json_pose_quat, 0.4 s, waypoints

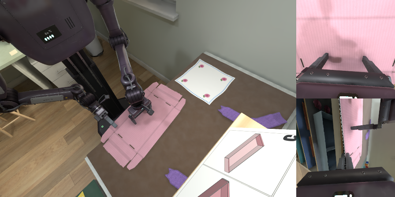R 298 -79 27, 85 9 -52, 52 6 85, 2. L 366 73 27, 0 0 -100, 1 -100 0, 110. Base. Camera 701 -61 736, -46 28 -84, 68 72 -14
{"right": {"position": [0.298, -0.079, 0.027], "rotation": [0.326, 0.582, 0.650, 0.363], "gripper": 0.002}, "left": {"position": [0.366, 0.073, 0.027], "rotation": [0.000, 1.000, 0.005, 0.002], "gripper": 0.110}, "base": [0.000, 0.000, 0.000]}

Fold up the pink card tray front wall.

{"right": {"position": [0.303, -0.078, 0.030], "rotation": [0.250, 0.618, 0.690, 0.280], "gripper": 0.000}, "left": {"position": [0.365, 0.073, 0.021], "rotation": [0.000, 1.000, 0.004, 0.000]}}
